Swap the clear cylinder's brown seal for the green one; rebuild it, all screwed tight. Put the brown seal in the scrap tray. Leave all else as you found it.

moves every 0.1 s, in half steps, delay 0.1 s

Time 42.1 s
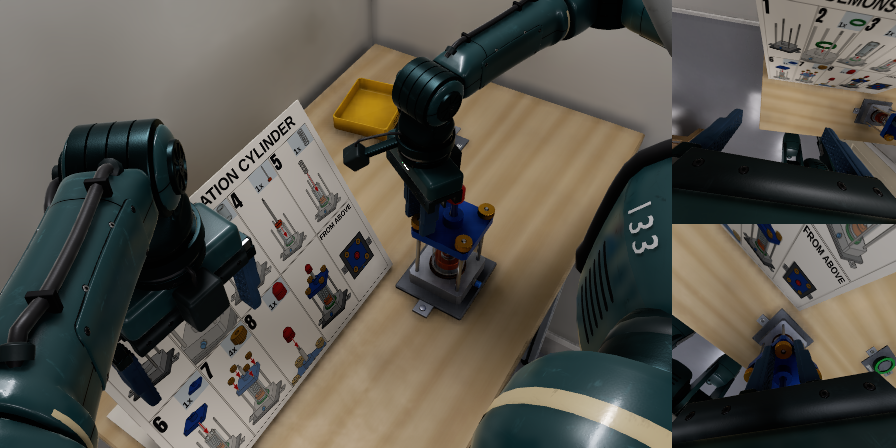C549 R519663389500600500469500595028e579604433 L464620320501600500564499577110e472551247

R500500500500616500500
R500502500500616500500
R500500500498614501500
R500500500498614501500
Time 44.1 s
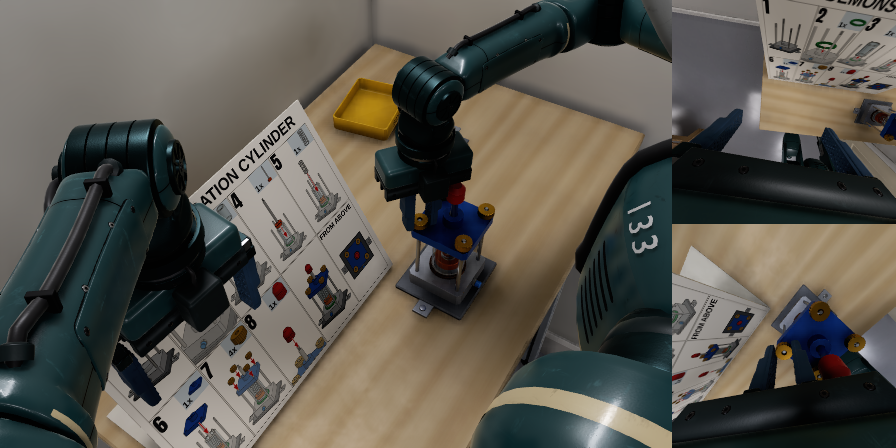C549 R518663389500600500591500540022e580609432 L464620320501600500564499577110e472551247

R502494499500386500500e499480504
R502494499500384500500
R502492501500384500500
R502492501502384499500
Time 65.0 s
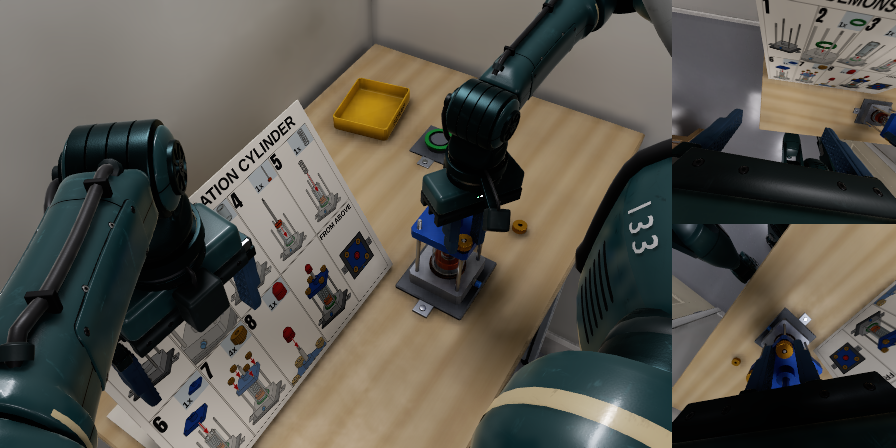C549 R532663380501600500403501475028e582599435 L464620320501600500564499577110e472551247

R500500500499614502500
R500500500501616502500
R500500500500616500500e502510499
R500500500498614501500
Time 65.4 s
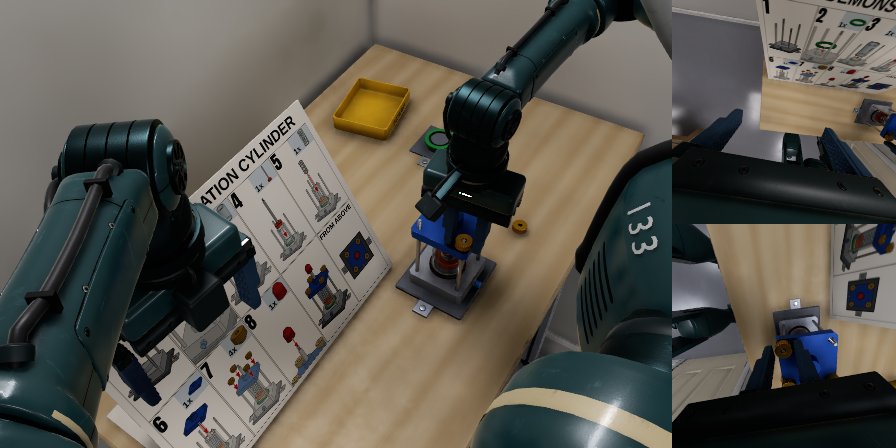C549 R532663380500600500426500567028e583603435 L464620320501600500564499577110e472551247

R500500500498614501500
R500502500500614500500
R500500500500616500500e502510499
R500500500498616501500
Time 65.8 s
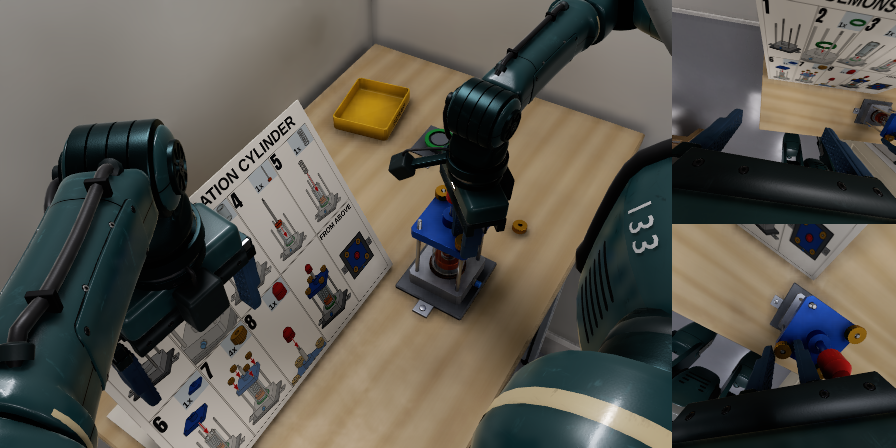C549 R532663380500600500504500600028e584606434 L464620320501600500564499577110e472551247

R500500500498614501500
R500500500500614500500
R500500500500616500500
R500500500500614500500e501512498
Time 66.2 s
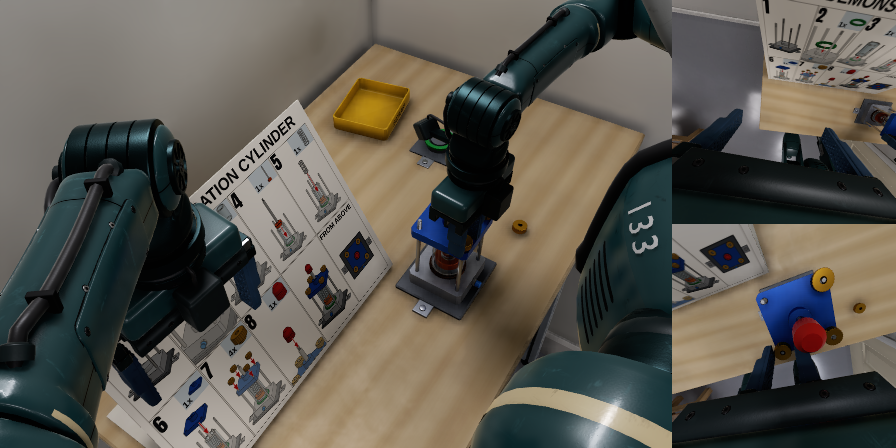C549 R532663380500600500580500560028e585610434 L464620320501600500564499577110e472551247

R500500500500614500500
R500500500499616502500
R500502500499608502500
R500500500500566500500
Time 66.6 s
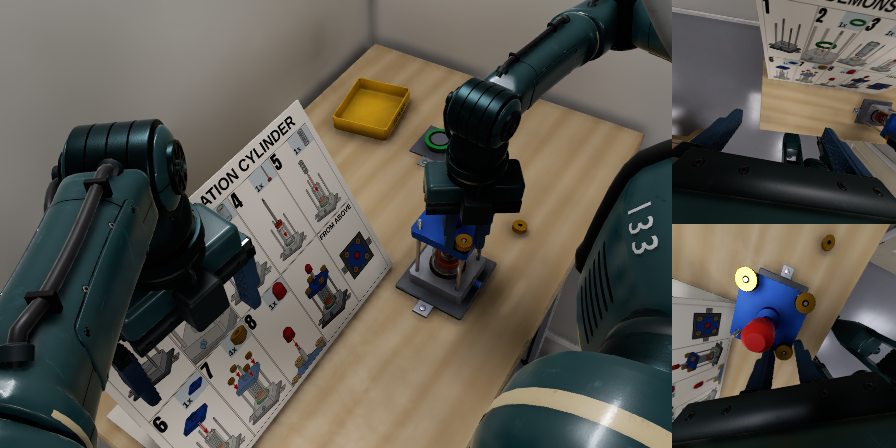C549 R532663380499600500597501477028e586614433 L464620320501600500564499577110e472551247

hold
R500500500
R500500500500500500500
hold
R500500500
R500500500500492500472
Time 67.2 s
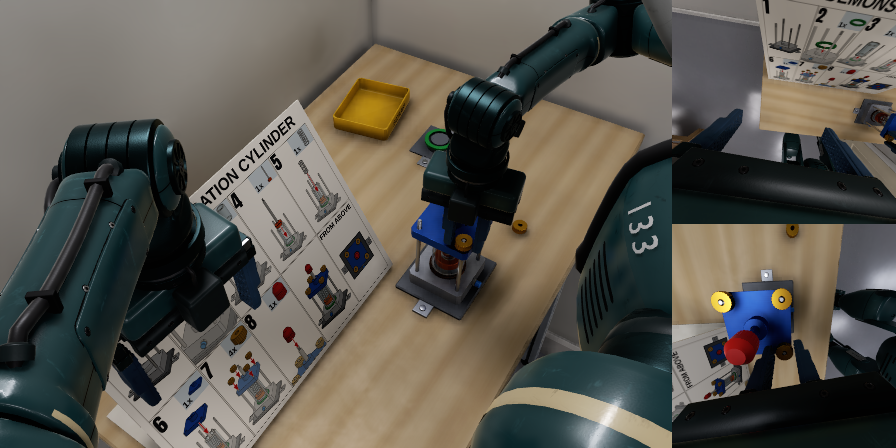C549 R532663380499600500591500459028e586614433 L464620320501600500564499577110e472551247

R500500500500450500500e499484504
R500500500500408500500
R500500500502390499500
R500500500502386499500
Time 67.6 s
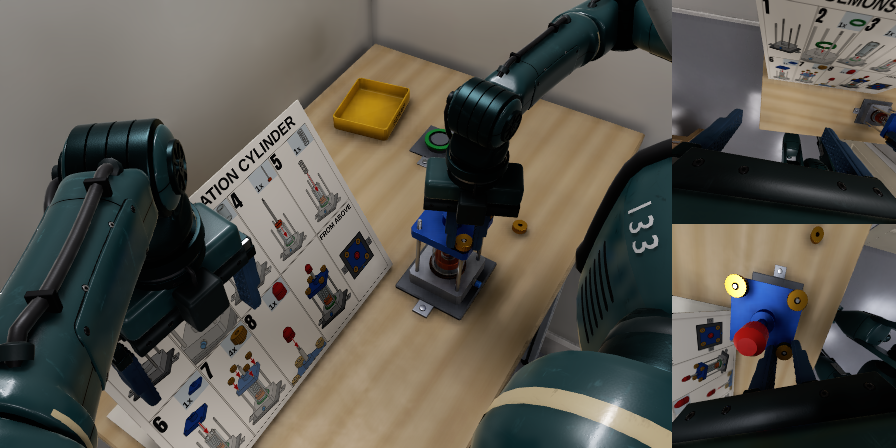C549 R532663380499600500600501495022e585612433 L464620320501600500564499577110e472551247

R502500499500384500500
R502500499500384500500e497480503
R502500501502384499500
R502500501502384499500
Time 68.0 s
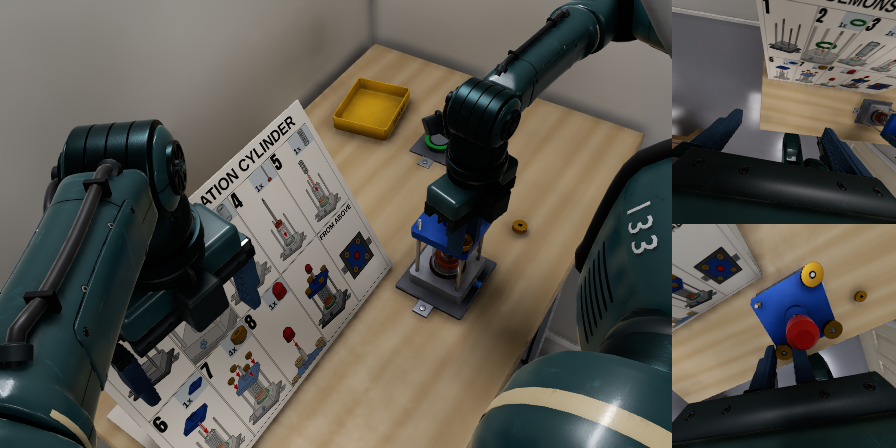C549 R532663380499600499559501581022e585607434 L463620320501600500564499577110e472551247

R502500501502386499500
R502500501502386499500e494480502
R503500503502384499500
R503500503504384499500
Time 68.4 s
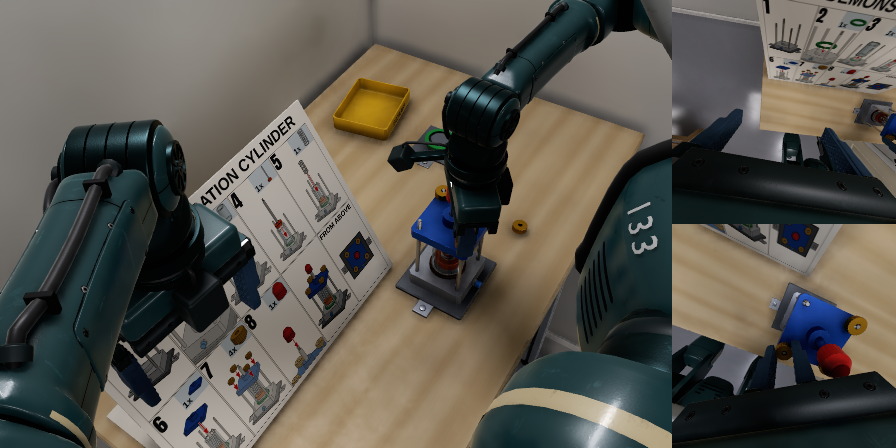C549 R532663379500600499475501597022e584604435 L463620320501600500564499577110e472551247

R503500503504386499500
R503500503502386499500
R503500505502386499500e496480501
R502500506504386501500
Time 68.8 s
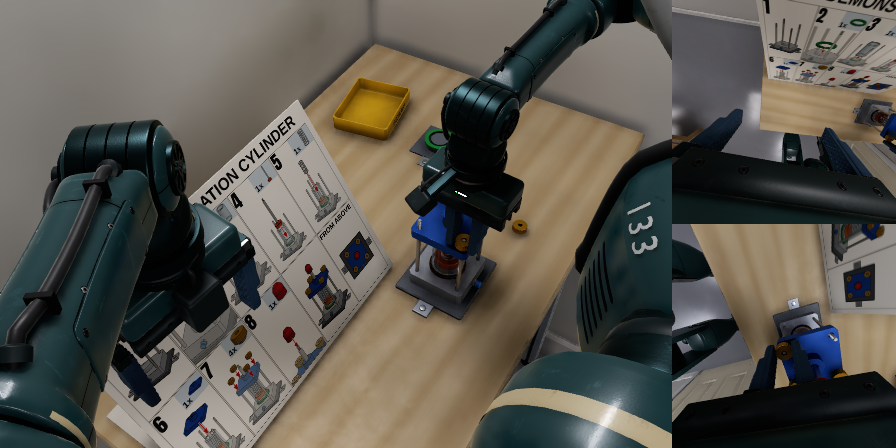C549 R532663379500600499415501553022e583602435 L463620320501600500564499577110e472551247

R502500506504384501500
R502500506502384501500
R502500506502386501500
R499500504502386501500e496482499
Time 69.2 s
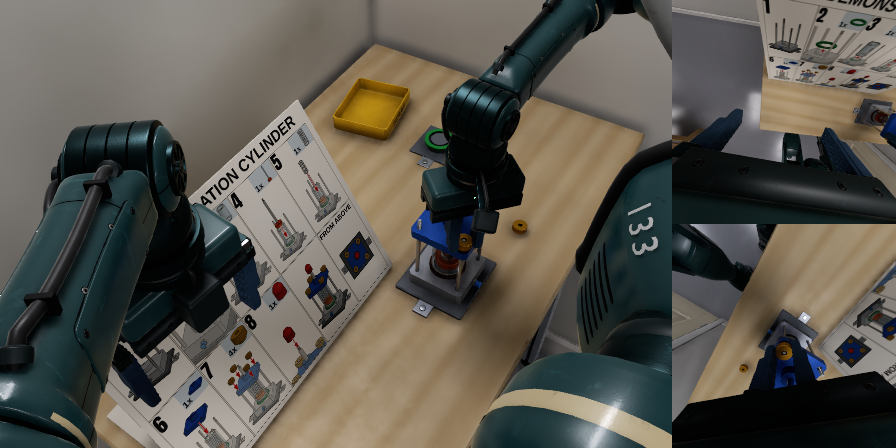C549 R532663379501600499405500468022e582599435 L464620320501600500564499577110e472551247

R499500504502384501500
R499500504502384501500
R499500504502386501500
R499500502502386499500
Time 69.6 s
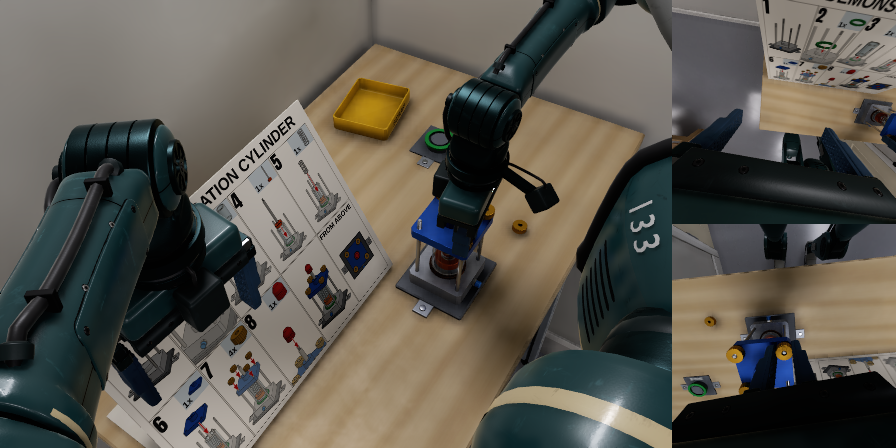C549 R533663379500600500475500403022e582596435 L464620320501600500564499577110e472550247

R499500502502386499500e496482501
R499500502501392502500
R499500502502434501500
R498500501502478501500
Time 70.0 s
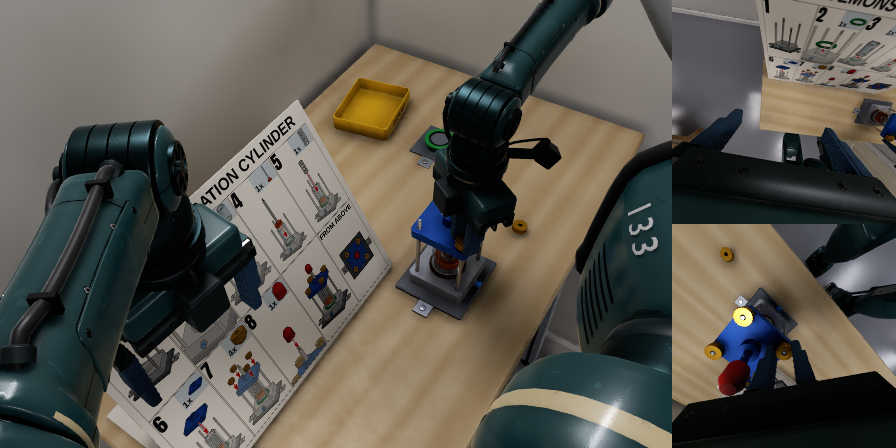C549 R533663380500600500547500412022e582593435 L464620320501600500564499577110e472551247

hold
hold
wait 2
R498500501500548500515
R498500501500598500506
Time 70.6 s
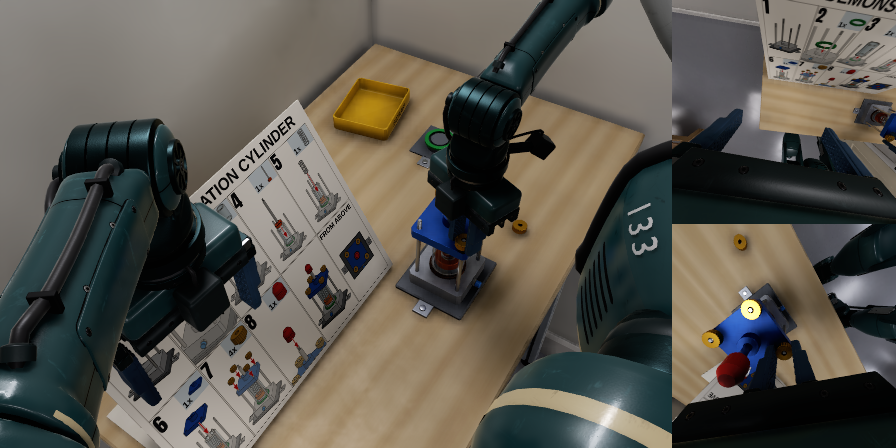C549 R532663380500600500556500417022e582593435 L464620320501600500564499577110e472551247

R499500502501614502500
R501502502501614502500
R502500499500616500500e500504500
R502500499500616500500
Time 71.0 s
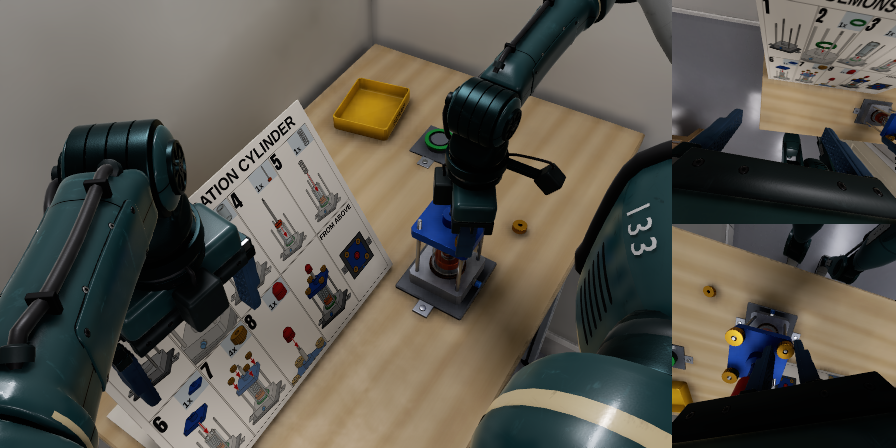C549 R532663380499600500479500402028e582596435 L464620320501600500564499577110e472551247

R500500500500614500500
R500500500500614500500
R500500500500616500500
R500500500498616501500
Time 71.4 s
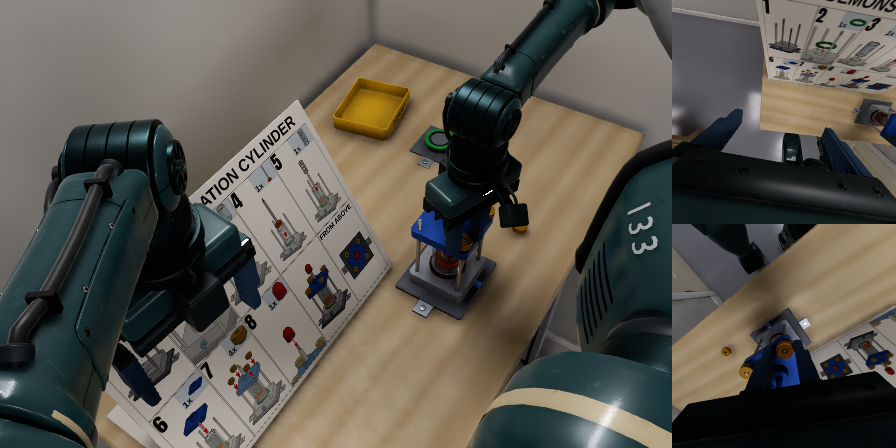C549 R532663380500600501411500454028e582598435 L464620320501600500564499577110e472551247

R500500500498614501500
R500500500500614500500e499510498
R500500500500616500500
R499500498500616500500
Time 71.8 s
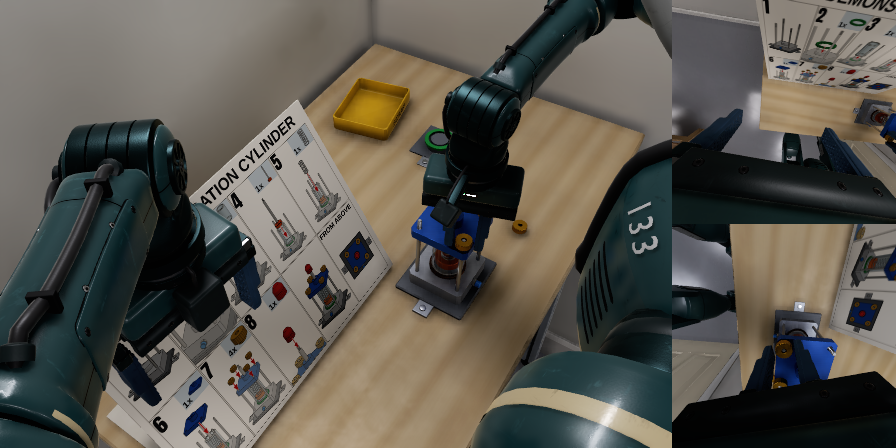C549 R532663380500600500413500549028e583602435 L464620320501600500564499577110e472551247

R500502500500614500500e502510499
R500500500500614500500
R500500500498616501500
R500500500498616501500
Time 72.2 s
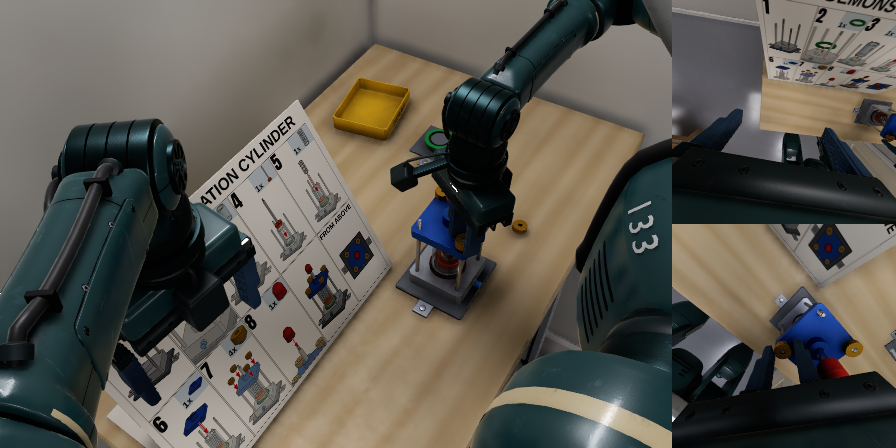C549 R532663380501600500472500596028e583604434 L464620320501600500564499577110e472551247

R500500500500614500500
R500500500500614500500e502508499
R500500500500614500500
R500500500500614500500
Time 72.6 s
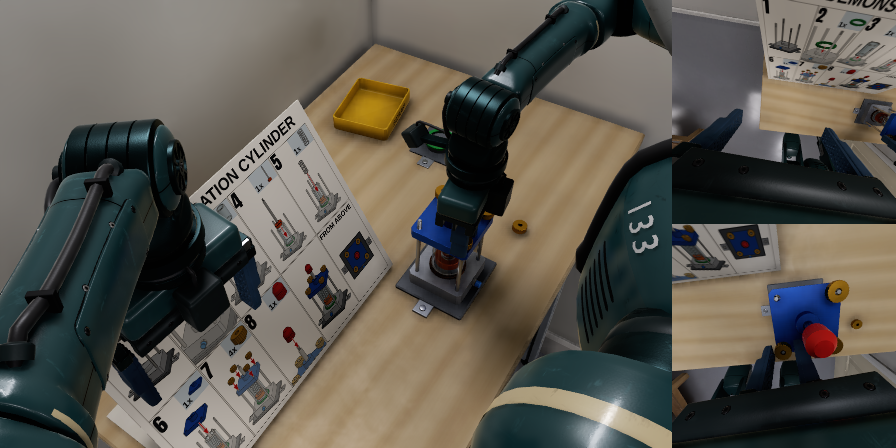C549 R532663380500600500556500583028e584607434 L464620320501600500564499577110e472551247

R500500500501616502500
R500500500501616502500
R500500500498614501500
R500502500498606501500e503512497
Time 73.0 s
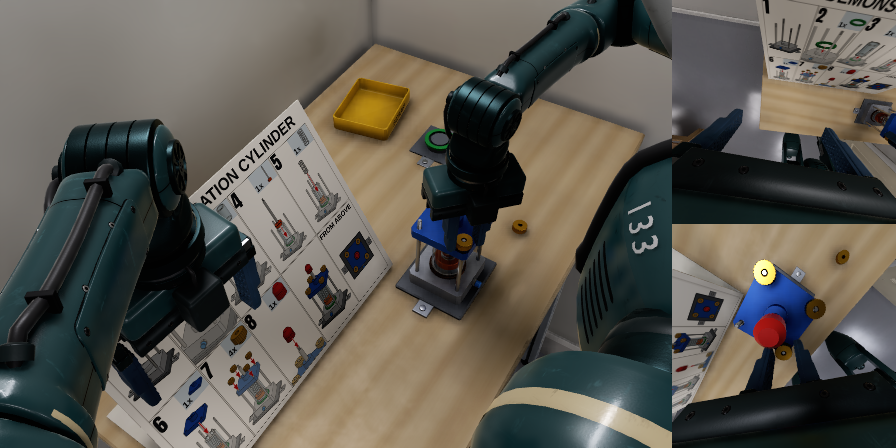C549 R532663380500600500600500509028e585611433 L464620320501600500564499577110e472551247

R501502502500566500500
R500500500500522500500
R500500500500504500500
hold
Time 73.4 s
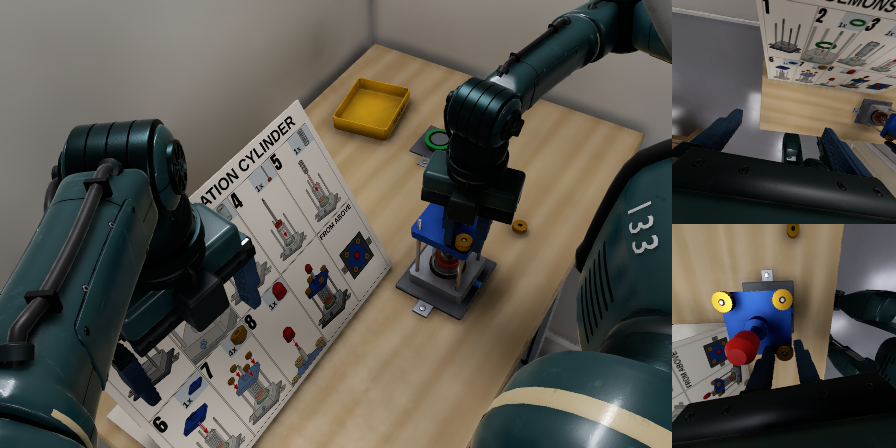C549 R532663380500600500591500459028e586613433 L464620320501600500564499577110e472551247

hold
R499500498500450500472
R499500498500402500500
R500500500500386500500
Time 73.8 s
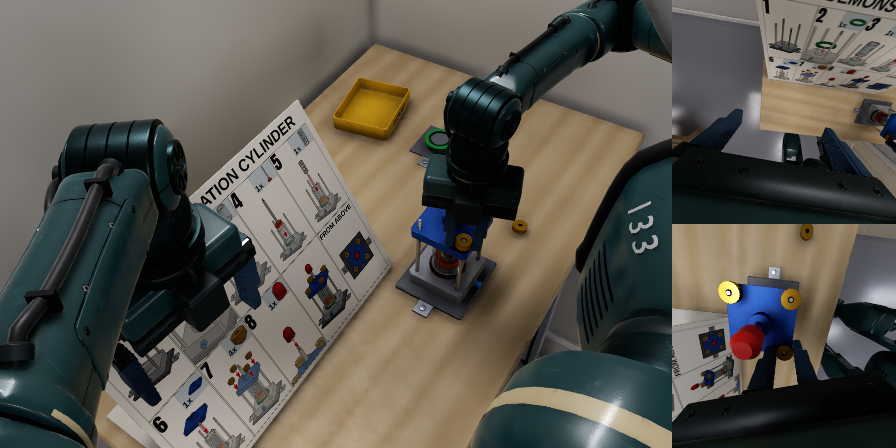C549 R532663380500600500599500484023e585613433 L464620320501600500564499577110e472551247

R500500500502384499500e498478507
R502500499502384499500
R502500499500386500500
R502498501500386500500
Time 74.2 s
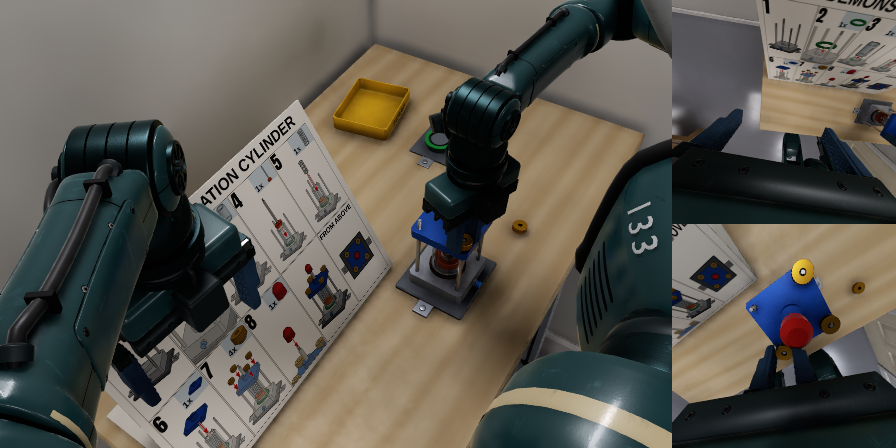C549 R532663380500600499568501573022e585608434 L463620320501600500564499577110e472551247

R502498501502384499500
R502500501502384499500e494480502
R502500501502386499500
R503500503502386499500
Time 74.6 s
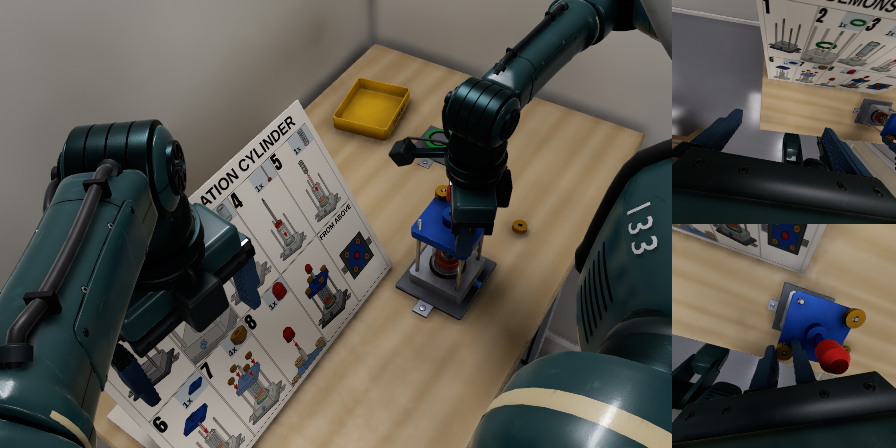C549 R532663379500600499497501600022e584606434 L463620320501600500564499577110e472551247

R503500503502386499500
R503498503504384499500e494482502
R503498503504384499500
R503500503502386499500
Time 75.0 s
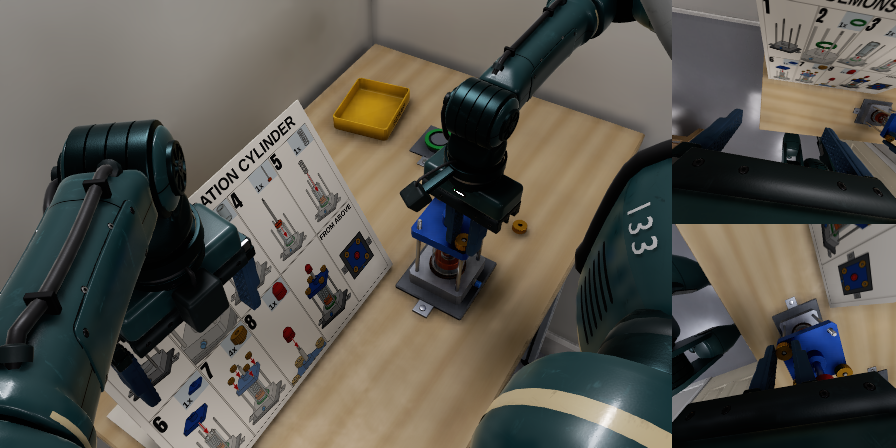C549 R532663379500600499421501561022e583602435 L463620320501600500564499577110e472551247

R502500506502386501500
R502500506502386501500e496480499
R502498506502384501500
R502498506502384501500
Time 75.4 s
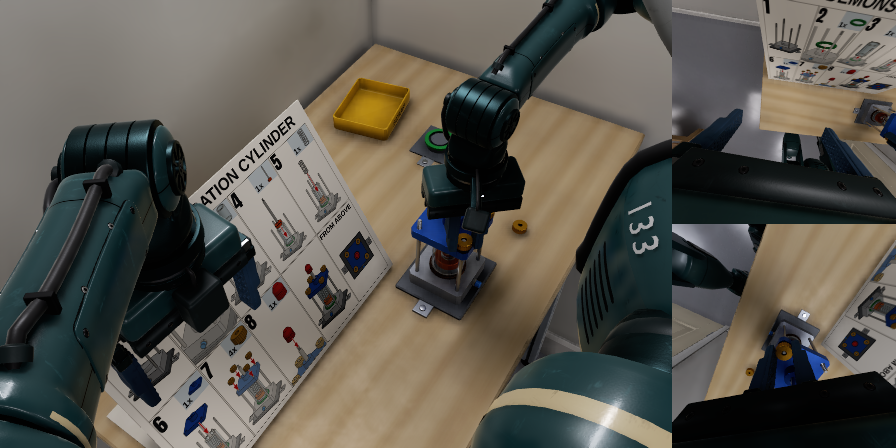C549 R532663379501600499402500479022e583599435 L464620320501600500564499577110e472551247

R499498504502386501500
R499498504502386501500
R499500504502384501500e496482499
R499500504502384501500
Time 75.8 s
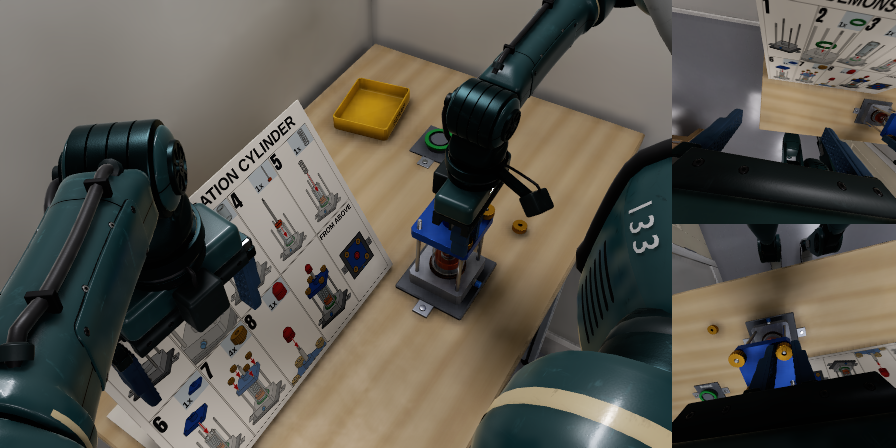C549 R533663379501600500454500411022e582597435 L464620320501600500564499577110e472551247

R499500502502386501500
R499498502501386502500
R499498502501392502500
R499498502502434501500
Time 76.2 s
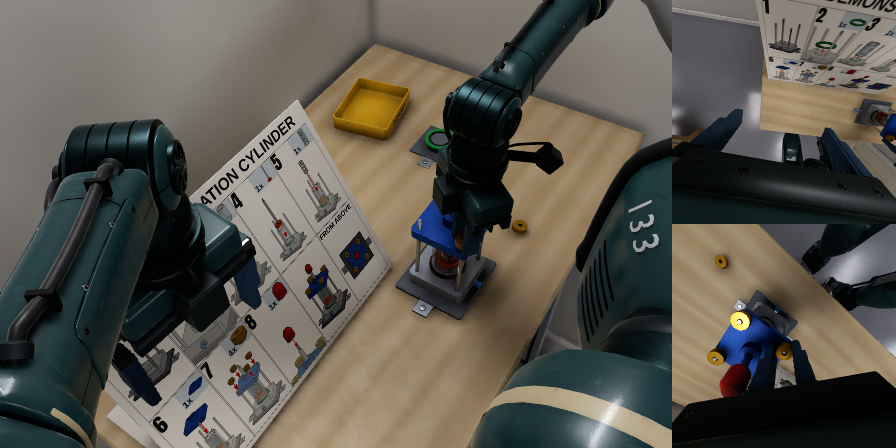C549 R533663380500600500548500412022e582594435 L464620320501600500564499577110e472550247

R498500501502478499500
hold
R498500501501500502500
hold
hold
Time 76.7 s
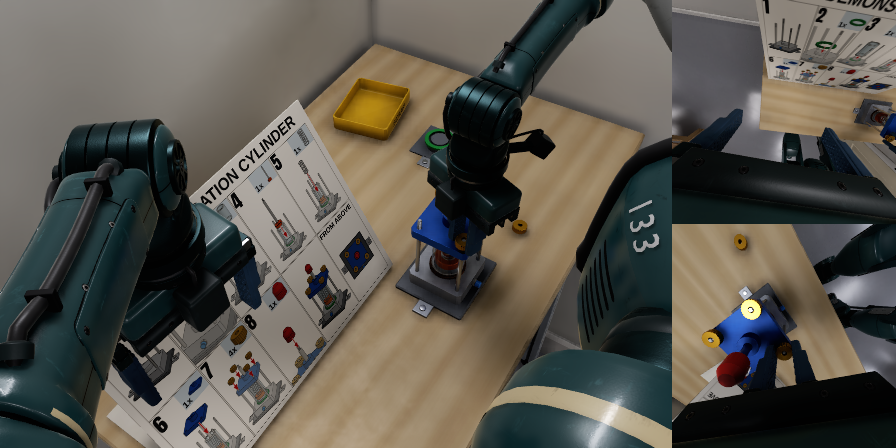C549 R532663380500600500556500417022e582594435 L464620320501600500564499577110e472550247

R498500501501550502514
R498500501501598502506e500504500
R499500502500614500500
R500500500500614500500
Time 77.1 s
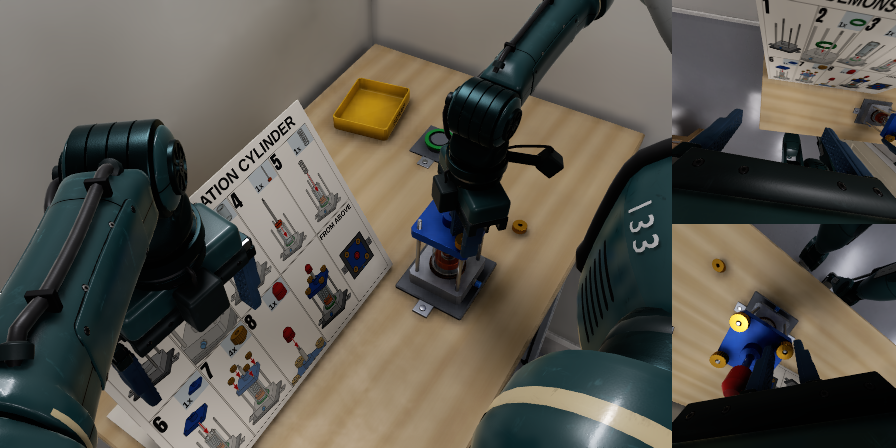C549 R532663380500600500501500400028e582595435 L464620320501600500564499577110e472551247

R502500499500614500500
R502500499500616500500e502506501
R500500500500616500500
R500500500501614502500
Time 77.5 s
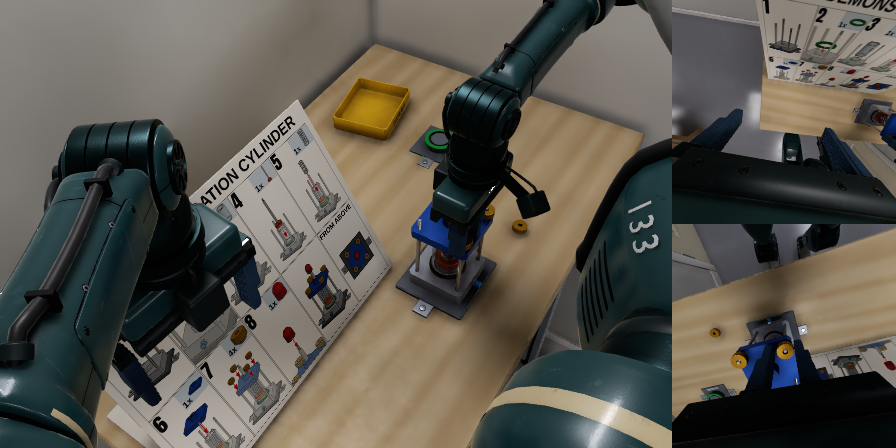C549 R532663380500600500423501436028e582597435 L464620320501600500564499577110e472551247

R500500500501614502500
R500500500498616501500
R500500500498616501500
R500500500500614500500e502508501
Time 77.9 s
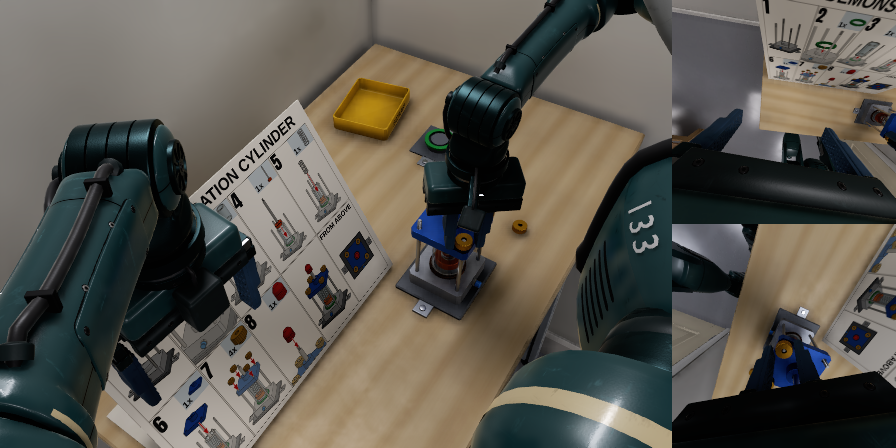C549 R532663380500600500400500507028e583600435 L464620320501600500564499577110e472551247

R500500500500614500500
R500500500500616500500
R500500500498616501500
R500500500498614501500e504510499
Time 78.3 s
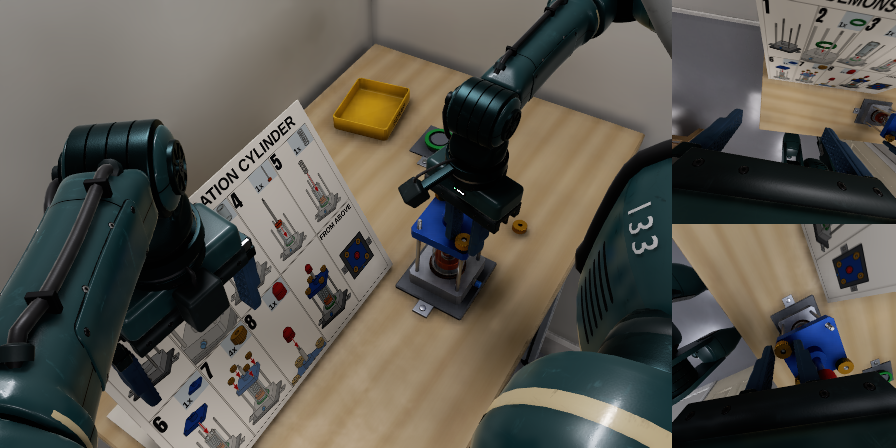C549 R532663380500600500452500587028e584604435 L464620320501600500564499577110e472551247

R500500500500614500500
R500502500500616500500
R500500500498616501500
R500500500498614501500
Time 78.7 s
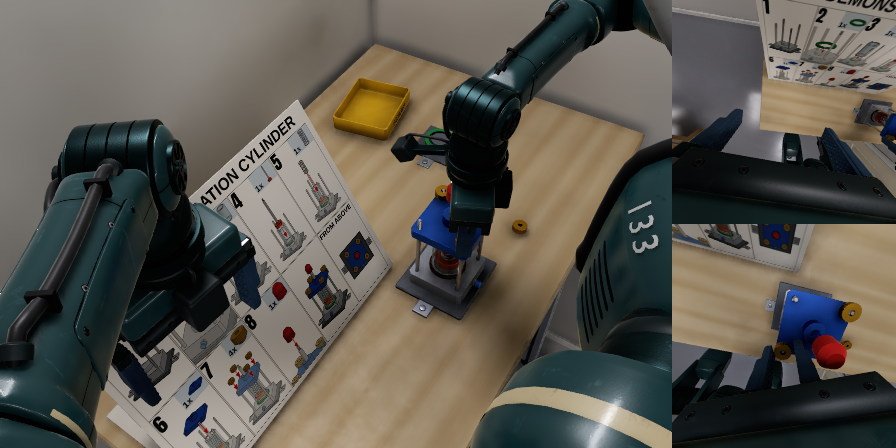C549 R532663380500600500526500596028e584606434 L464620320501600500564499577110e472551247

R500500500500614500500e502510499
R500500500500614500500
R500500500500614500500
R500500500500616500500
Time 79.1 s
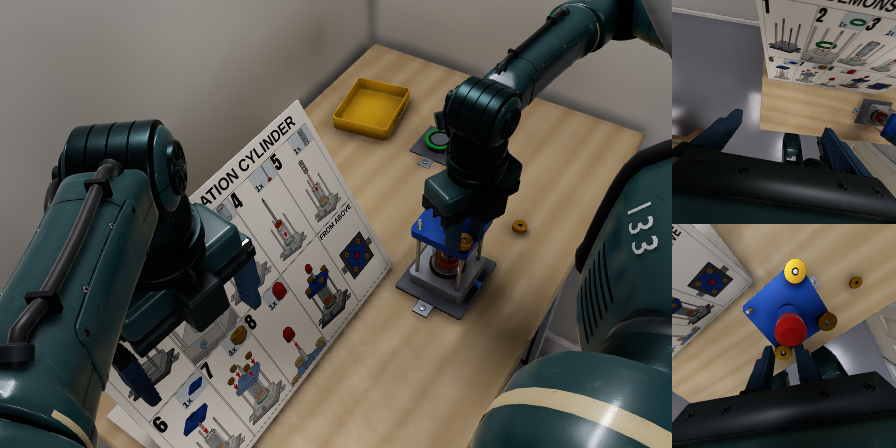C549 R532663380500600500591500542028e585609434 L464620320501600500564499577110e472551247

R500500500500616500500
R500500500499606502500e505514497
R500500500501566502500
R500500500500524500500
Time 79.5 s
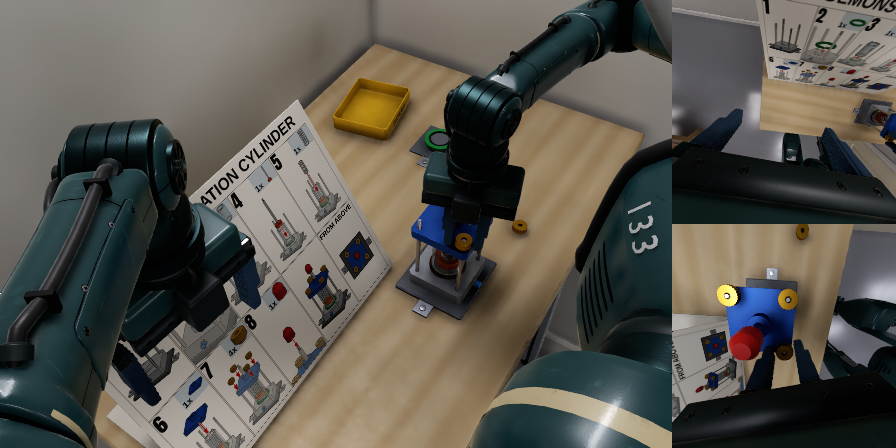C549 R532663380499600500593501463028e585613433 L464620320501600500564499577110e472551247

hold
hold
R500500500500450500472
R500500500500400500500
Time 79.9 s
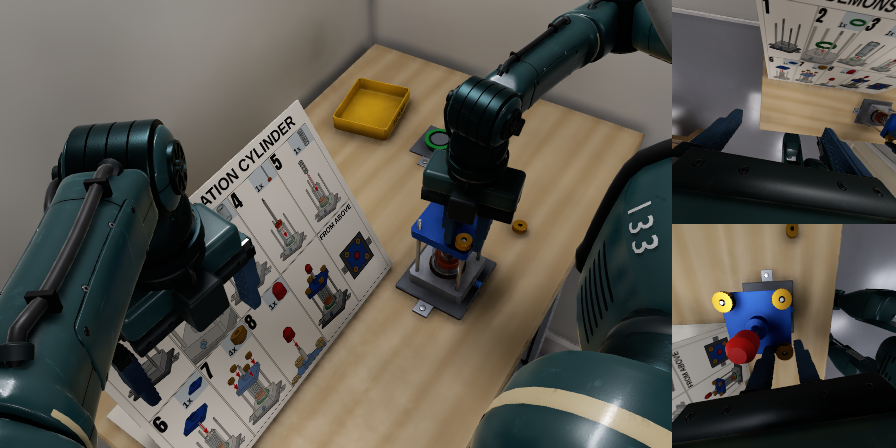C549 R532663380500600500593500464028e585613433 L464620320501600500564499577110e472551247

R500500500500386500500e497478505
R500500500502386499500
R502500499502384499500
R502498499500384500500
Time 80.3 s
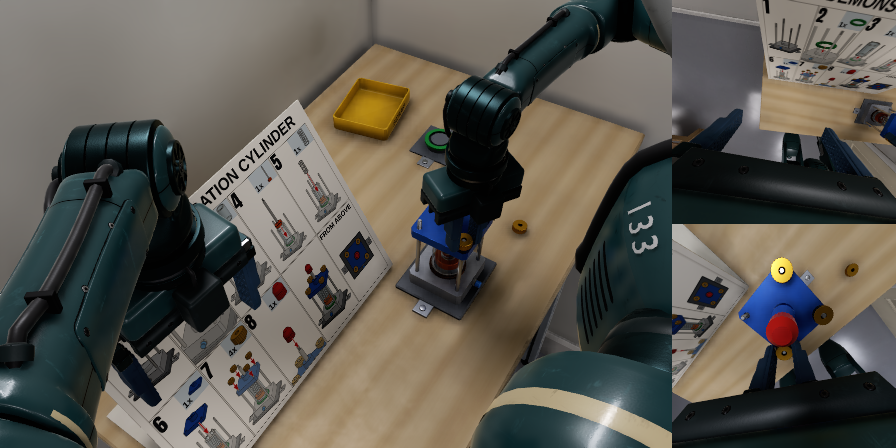C549 R532663380500600500588500548022e585609434 L464620320501600500564499577110e472551247

R502496499502386499500e497478505
R504496501502386499500
R504494501501384498500
R504494501501384498500
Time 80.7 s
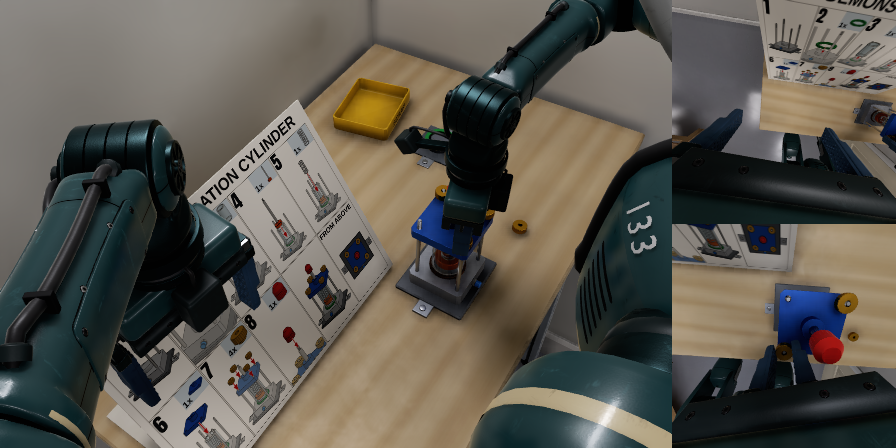C549 R532663380499600499519501598022e584606434 L463620320501600500564499577110e472551247

R505492503502386499500
R505492503502386499500e494478500
R503492503504384499500e495474503
R503492505504384499500
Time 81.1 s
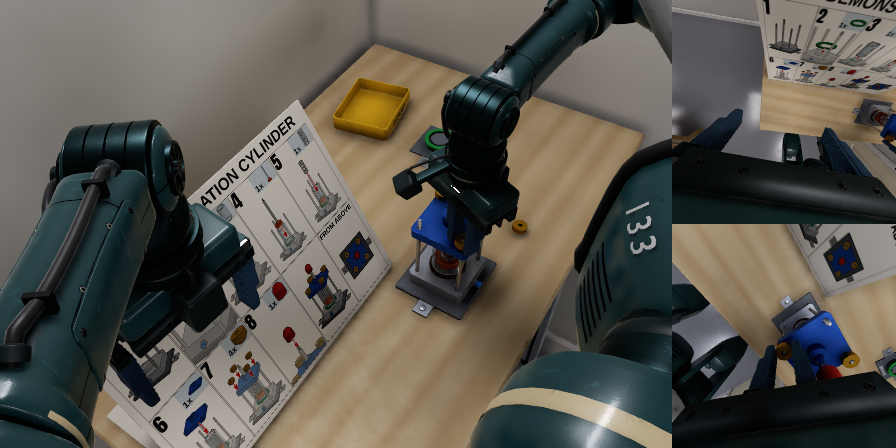C549 R532662379500600499428501570022e583602435 L463620320501600500564499577110e472551247

R503492505504386499500
R503492505504386501500
R502492506504384501500
R502492506502384501500e498480501
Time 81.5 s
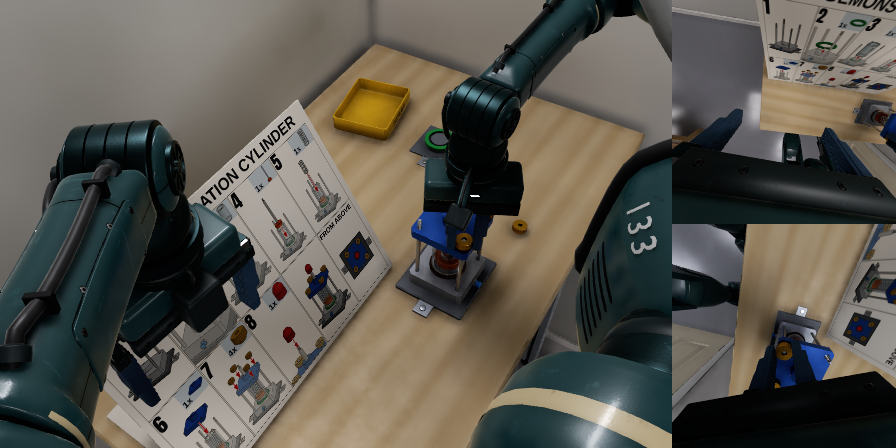C549 R532662379500600499400500500022e583600435 L463620320501600500564499577110e472551247

R502492506502386501500e498478501
R500492506504386501500e499480502
R499492504502386501500e498484501
R499496504502386501500e498488499
